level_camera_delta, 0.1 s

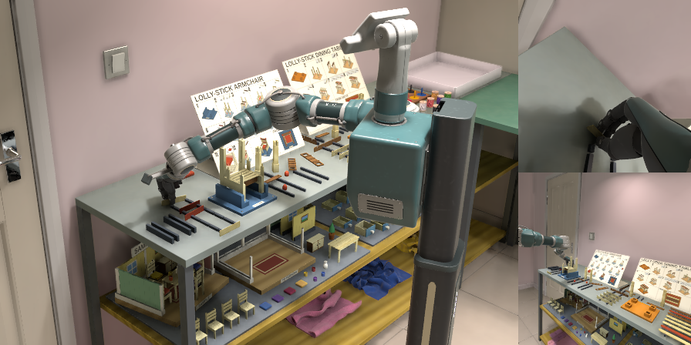R -253 1020 1940, 12 97 19, -56 -9 82, 0, tips 15 42 124, 23 55 125, 6 54 125, -10 40 64, -21 39 58. Base. Camera 1037, 0 43 90, 100 -1 0

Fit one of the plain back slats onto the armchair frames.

R500497500t502516494i498494497m500491496r500500497l501500498 B500500500
